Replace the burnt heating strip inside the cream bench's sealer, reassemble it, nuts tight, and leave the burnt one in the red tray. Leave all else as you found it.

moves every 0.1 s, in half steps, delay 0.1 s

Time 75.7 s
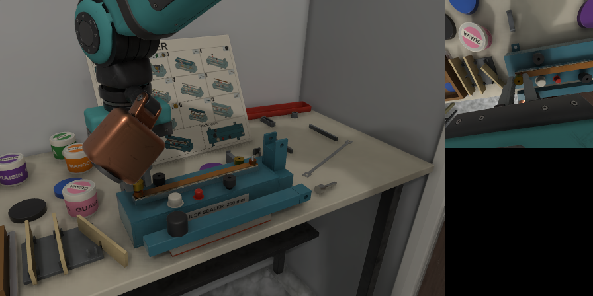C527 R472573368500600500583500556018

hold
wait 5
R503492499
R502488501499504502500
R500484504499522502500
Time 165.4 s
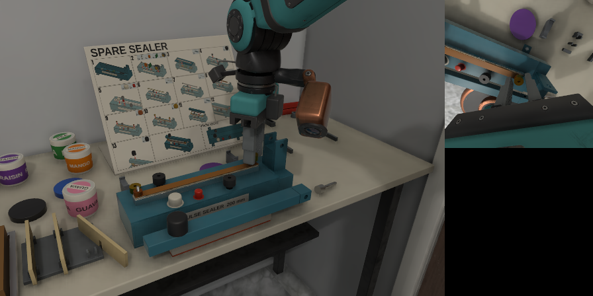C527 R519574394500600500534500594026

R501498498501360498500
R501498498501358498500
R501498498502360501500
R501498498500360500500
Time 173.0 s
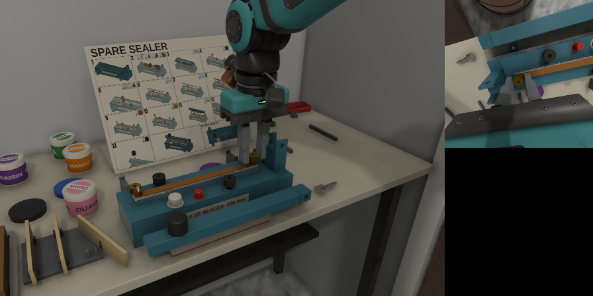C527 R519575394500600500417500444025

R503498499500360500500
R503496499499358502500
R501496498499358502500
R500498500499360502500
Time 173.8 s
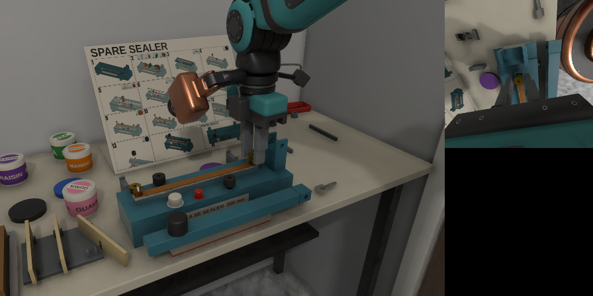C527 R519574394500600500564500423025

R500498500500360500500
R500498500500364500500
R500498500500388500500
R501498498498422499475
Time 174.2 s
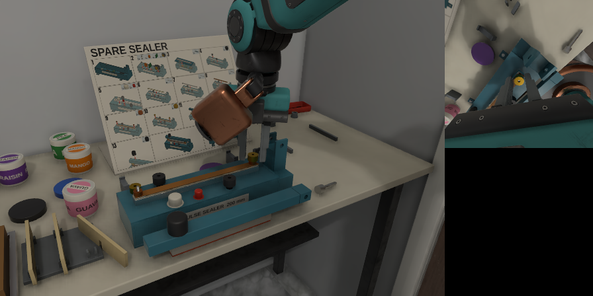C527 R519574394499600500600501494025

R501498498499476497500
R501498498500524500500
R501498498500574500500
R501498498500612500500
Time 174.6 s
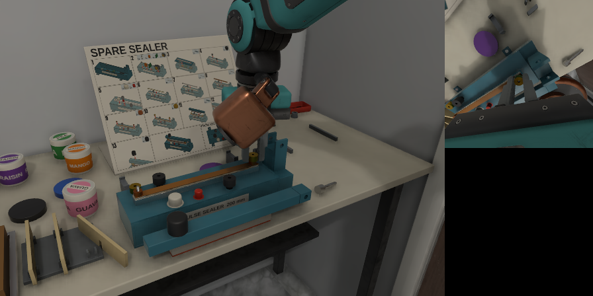C527 R519575394500600500600500508017

R501498498500634500500
R501498498500640500500
R501498498500640500500
R501498498500640500500
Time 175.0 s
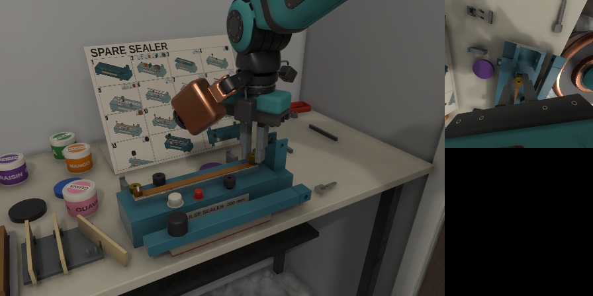C527 R519575394500600500577500437017

R501498498500642500500
R501498498500642500500
R501498498500642500500
R501498498500640500500
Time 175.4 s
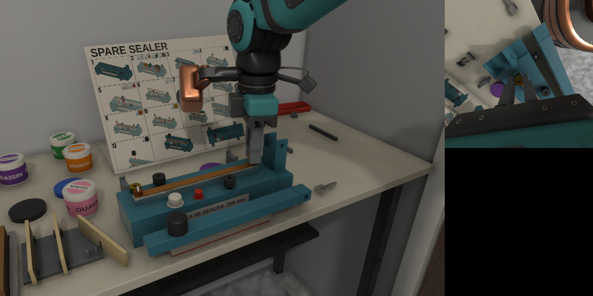C527 R519575394500600500505500400017

R501498498500640500500
R501498498500642500500
R501498498500642500500
R501498498500638500500
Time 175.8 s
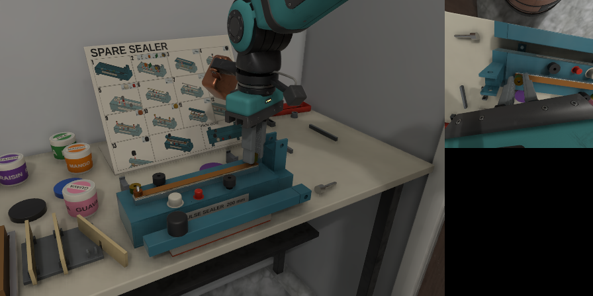C527 R519575394499600500429499429017

R501498498501614498500
R500498500501584498500
R500498500500548500500
hold
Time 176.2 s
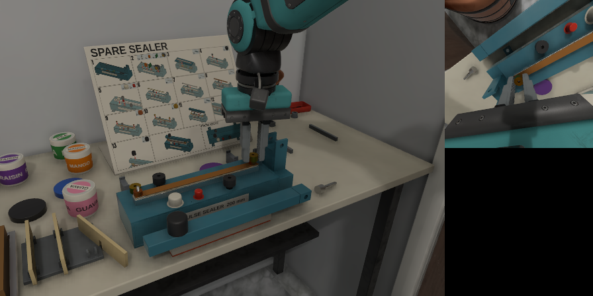C527 R519575394500600500401500485017

R501498498500508500500
hold
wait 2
R501498498500506500500
R501498498500516500500
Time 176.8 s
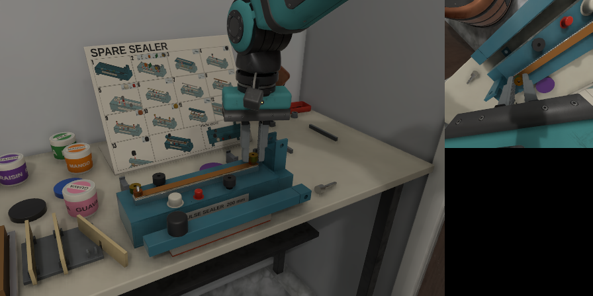C527 R519575394500600500400500491017

R501498498500556500500
R501498498500596500500
R501498498500628500500
R501498498500640500500
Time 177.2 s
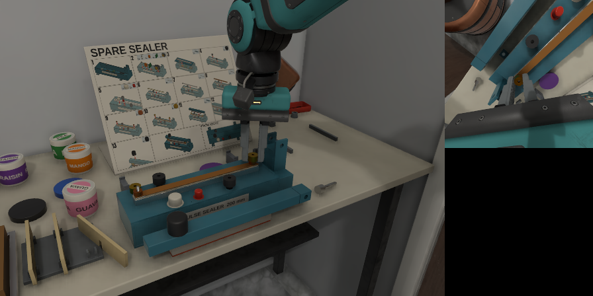C527 R519575394500600500401500517017

R501498498500642500500
R501498498500636500500
R501498498500602500500
R501498498500560500500
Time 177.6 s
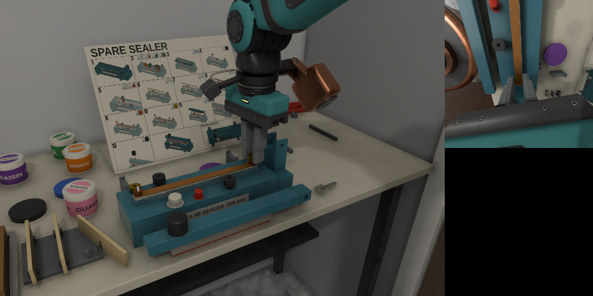C527 R519575394500600500445500583017

R501498498500526500500
hold
hold
hold
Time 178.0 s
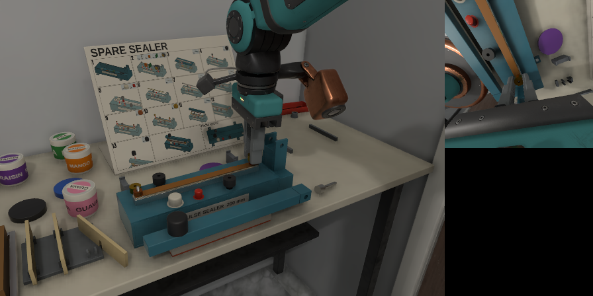C527 R519575394500600500468500595017

hold
R501498498500508500500
R501498498500520500500
R501498498500558500500
R501498498500592500500
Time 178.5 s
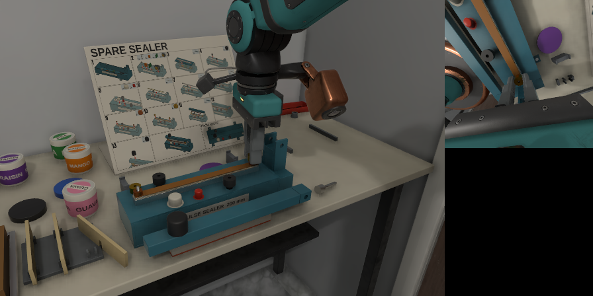C527 R519575394500600500474500597017

R501498498500588500500
R501498498500560500500
hold
hold
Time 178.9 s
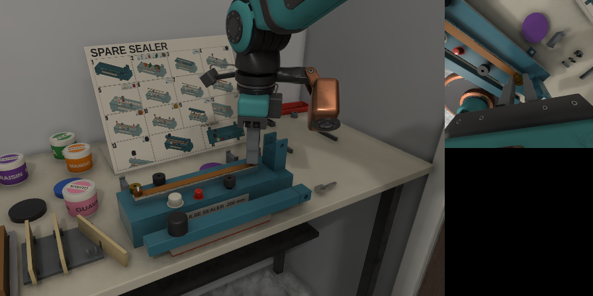C527 R519575394500600500518500598017

hold
hold
R501498498499504502510
hold
hold
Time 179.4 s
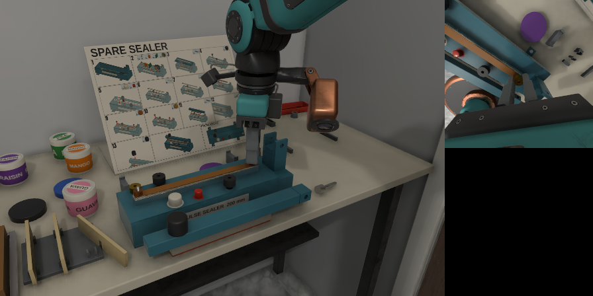C527 R519575394500600500520500598023

R501498498500500500500
R501492498
R501480498
R491470496500486500500
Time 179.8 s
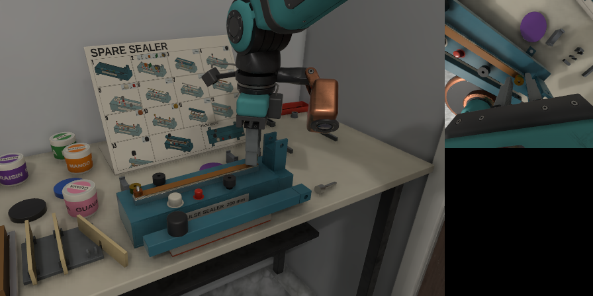C527 R519574394500600500521500598027

R470466488500462500500
R445474480500430500500
R425484472500402500500
R414496467500384500500
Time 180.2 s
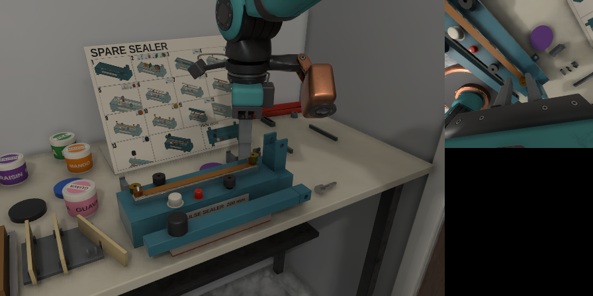C527 R513570392500600500496500600027

R407500463502376501500
R405500463502376501500
R405500463501376503500
R406502465499376502500
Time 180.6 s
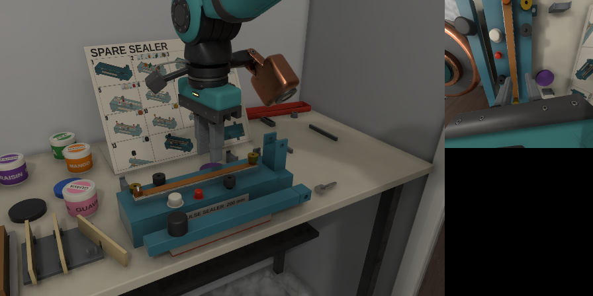C527 R498570386500600500431500572027

R406502465499374502500
R406500465500374500500
R407500463500374500500
R415502465500386500500
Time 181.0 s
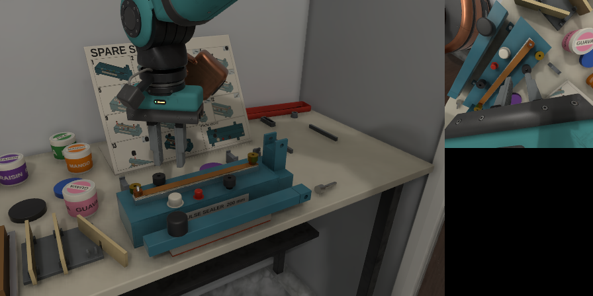C527 R481570380501600500400501506027

R429500472499406502500
R451500481499434502500
R476498490
hold
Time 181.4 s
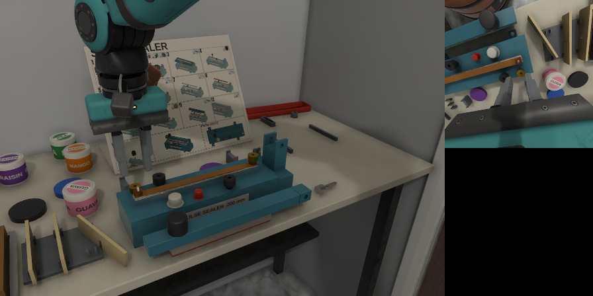C527 R469571375501600500411501454027

hold
hold
hold
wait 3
R501512498
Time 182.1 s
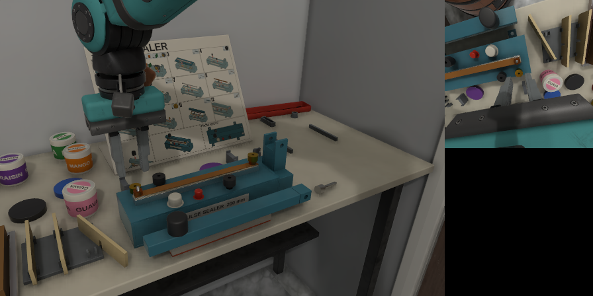C527 R469571375500600500412500452027

R501526498
R500542500
R502546501
R503536499
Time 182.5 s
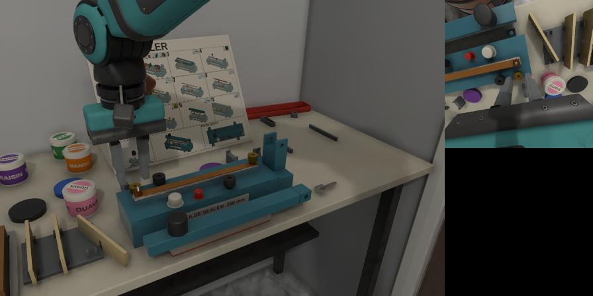C527 R469576375500600500412500452027

R503520499
R501506498
hold
hold
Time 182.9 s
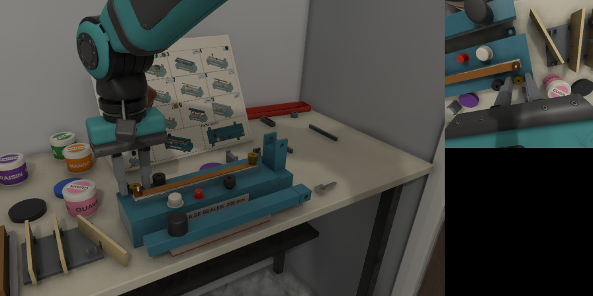C527 R469580375500600500412500452027

hold
R503496499500498500473
hold
hold
hold
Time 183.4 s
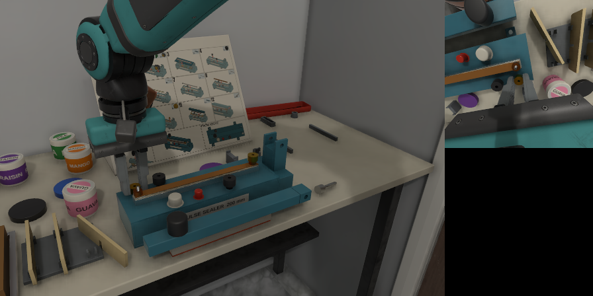C527 R469580375500600500413500451018

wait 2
R503488499
R503478499
R503462499
R501452498501496503500
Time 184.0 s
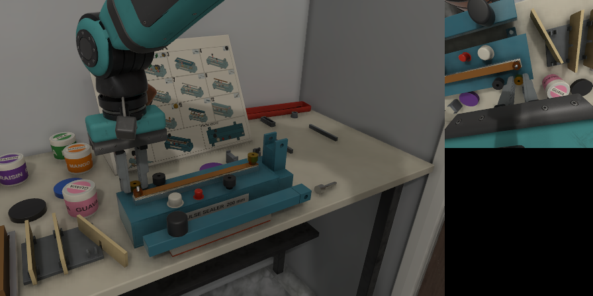C527 R469578375500600500413500451018

R503454495499472502500
R505466489500444500500
R506480487500414500500
R505488489500396500500
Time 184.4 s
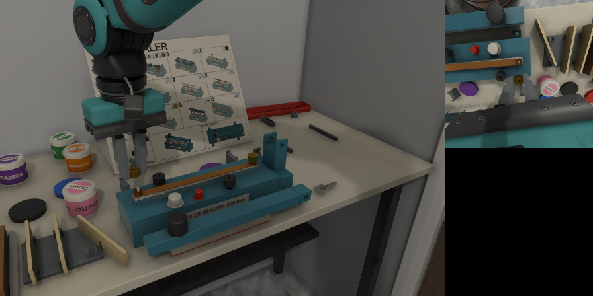C527 R469571374500600500424500435018

R506492492500386500500
R506496492500384500500
R504496491500384500500
R505496489499382502500
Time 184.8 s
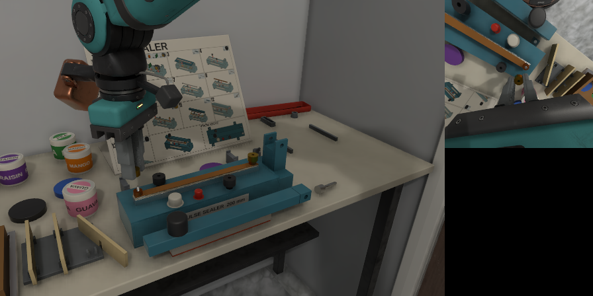C527 R470571373500600500480500402018

R505496489499382502500
R507496490500382500500
R507496490500384500500
R505496489500382500500
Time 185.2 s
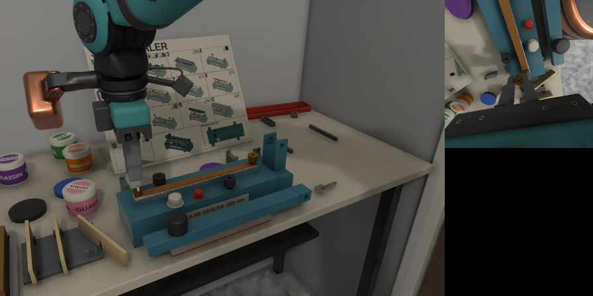C527 R470570371500600500548501412018

R504498491500382500500
R504498491500382500500
R506498492500382500500
R506496492500382500500
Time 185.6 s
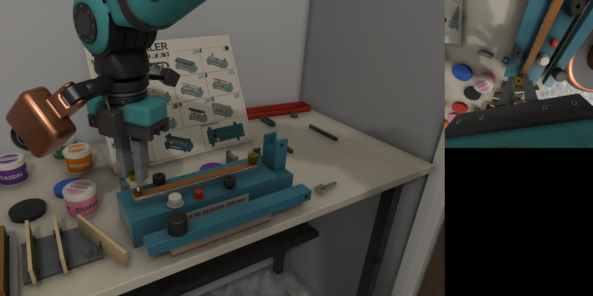C527 R471570370499600500593501464018

R506496492501382498500
R504498493501386498500
R505504489501400498500
R506508487500420500500
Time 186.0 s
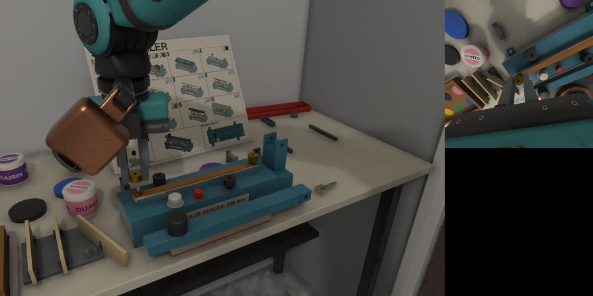C527 R471570369499600500595500531018

R507508490500450500500
R504506495
R503504499
R501504498
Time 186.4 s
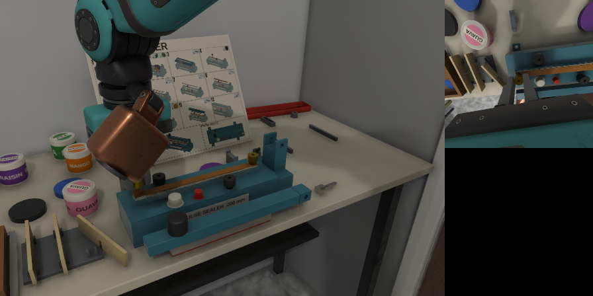C527 R472572368500600500582500557018

R501502498500500500500
hold
hold
hold
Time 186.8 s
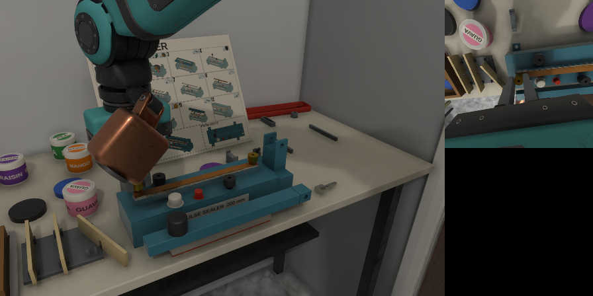C527 R472573367500600500582500557018

R501502498
R501506498500502500500
R501506498500516500500
R500502500500538500500
R500500500500576500500
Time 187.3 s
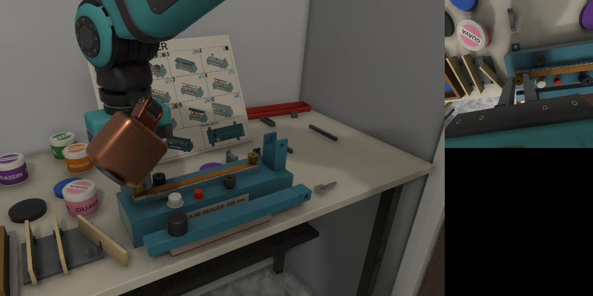C527 R472574367500600500584500554018

R500500500502610501500
R500500500502632501500
R500500500502640501500
R500500500499642502500
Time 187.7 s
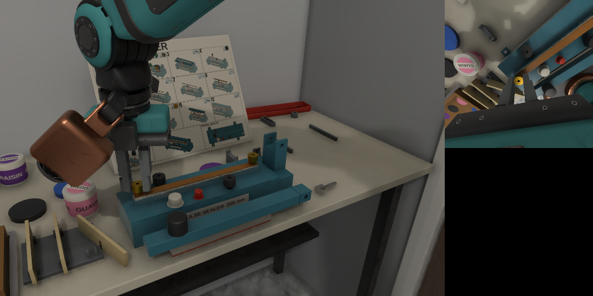C527 R472574367500600500600500494018

R500500500501642503500
R501500498501642503500
R501500498502642501500
R501500498502642501500
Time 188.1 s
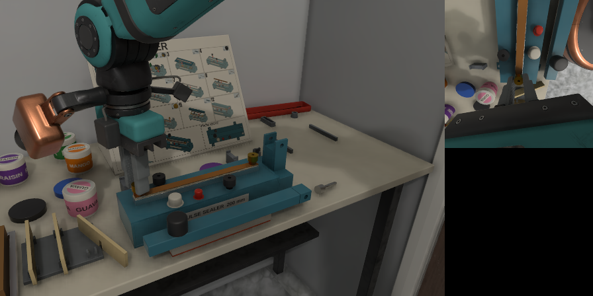C527 R472574367500600500563500422018

R501500498502642501500
R501500498502642501500
R501500498502642501500
R501500498502642501500
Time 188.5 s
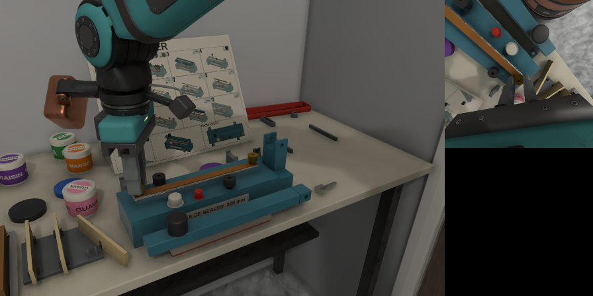C527 R472574368500600500485500401018

R501500498502642501500
R501500498500644500500
R501500498500644500500
R501500498500642500500
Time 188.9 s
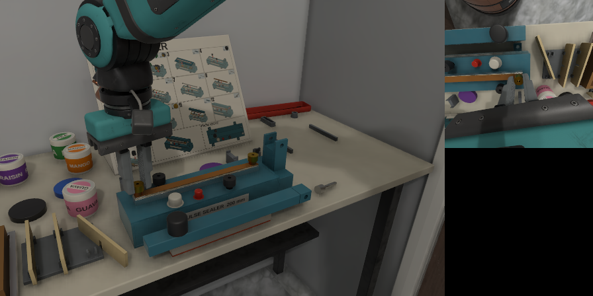C527 R472574368500600500416500445018

R501500498500642500500
R501500498500642500500
R501500498500642500500
R501500498500642500500
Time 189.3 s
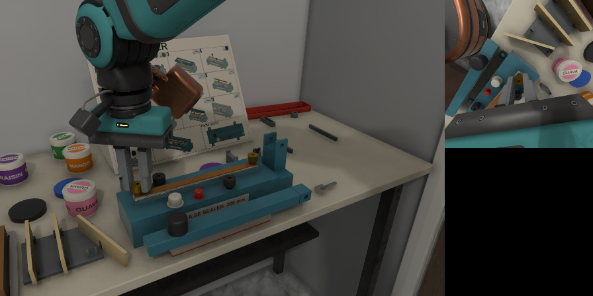C527 R472574368500600500403500526018

R501500498500642500500
R501500498500642500500
R499500497500642500500
R499500497499642502500
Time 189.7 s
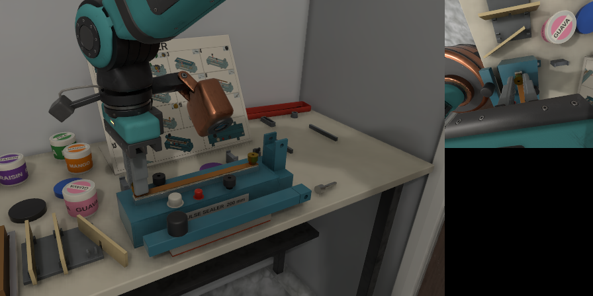C527 R472574368500600500454500589018

R499500497499638502500
R501500498499614502500
R501500498500582500500
R501500498500546500500
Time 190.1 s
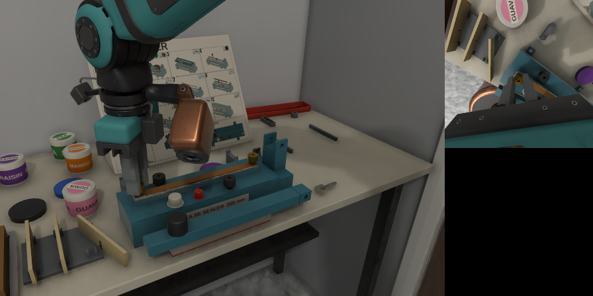C527 R472574368500600500527500596018

hold
hold
hold
hold
R500500500500482500510
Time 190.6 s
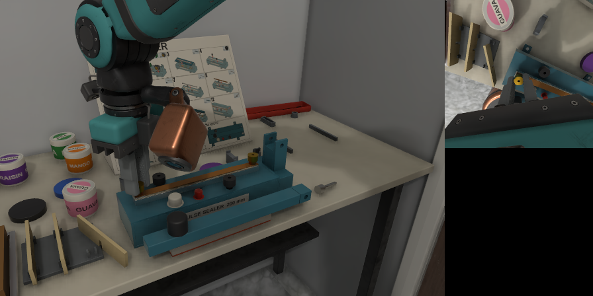C527 R472574367500600500540500592018

R500500500500460500508
R501498498500422500500
R501496498500392500500
R502496496500370500500
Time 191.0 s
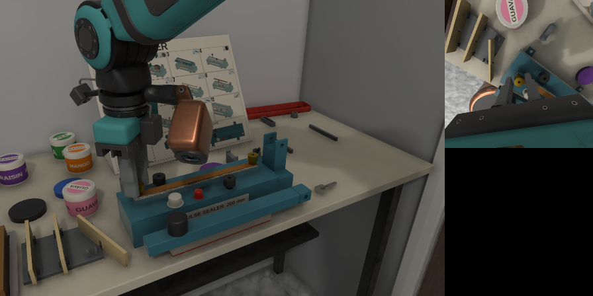C527 R472574368500600500513500599026

R501498498500362500500
R503498499500358500500
R503496499502358501500
R503496499502358501500
